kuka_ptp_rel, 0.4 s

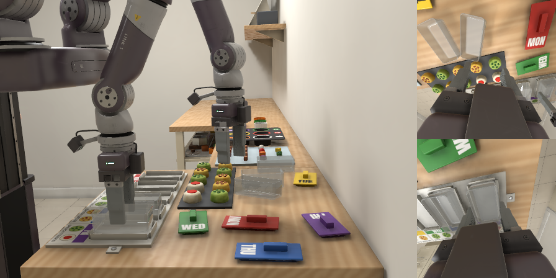R joints 1 45 51 109 0 -25 -1, 242 -192 52, -1 0 -100, 0 -100 0, 55. L joints -24 53 22 83 0 21 -1, 447 15 112, 0 0 -100, -42 -91 0, 69. Torso joints 911. Base. Camera 487 -948 330, -9 98 -18, 100 9 -4

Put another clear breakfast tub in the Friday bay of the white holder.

R: PTP_REL {A1 -0.29, A2 1.93, A3 0.44, A4 -1.89, A5 0.74, A6 -0.64, A7 -0.91}
R: GRIP(69.3)
L: PTP_REL {A1 -0.01, A2 0.04, A3 -0.03, A4 -0.06, A5 -0.01, A6 0.06, A7 0.03}
